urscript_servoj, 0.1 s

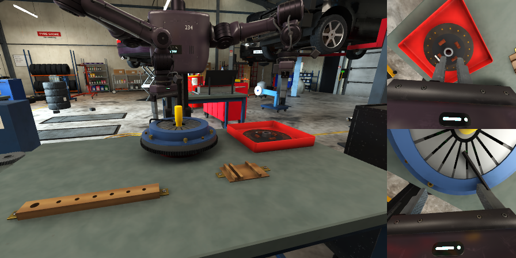R joints 104 32 -118 133 -66 -4 -32, 301 -102 966, -1 1 -100, 63 -78 -2, 96. L joints 122 70 -124 112 -83 9 0, 423 351 1045, 0 0 -100, 77 -63 0, 20. Torso joints 806. Base. Camera 1068 -154 1135, -93 21 -29, 22 98 -1
servoj([1.8193, 0.5588, -2.0536, 2.3252, -1.1568, -0.0682, -0.5524]) # right
rq_move(32) # right
servoj([2.1315, 1.2166, -2.1578, 1.9509, -1.4479, 0.1491, 0.0016]) # left
rq_move(209) # left
set_torso([0.806])
set_base([0.000, 0.000, 0.0000])

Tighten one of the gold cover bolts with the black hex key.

servoj([1.8469, 0.6520, -2.0975, 2.2774, -1.1377, -0.0417, -0.7663]) # right
servoj([2.1338, 1.2162, -2.1559, 1.9566, -1.4503, 0.1499, 0.0077]) # left
set_base([0.000, 0.000, 0.0001])
